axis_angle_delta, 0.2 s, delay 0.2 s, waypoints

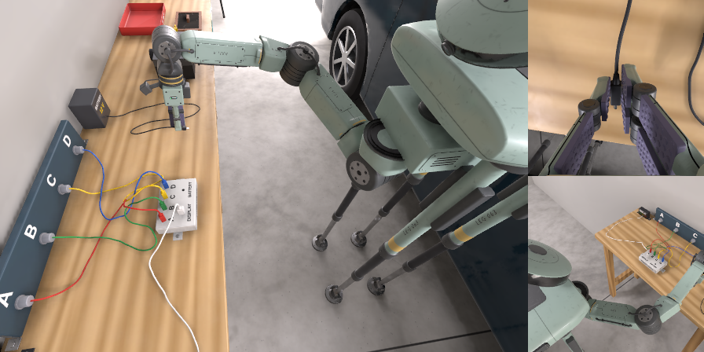R 762 -274 945, 11 9 -99, 12 -99 -8, 11. Base. Camera 602 373 1532, -12 -57 -81, -99 14 4

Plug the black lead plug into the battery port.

position: -0.6 6.2 2.3; rotation: 0.34 -0.89 0.32 25.3; gripper: 0.0
base: 0.0 0.0 0.0
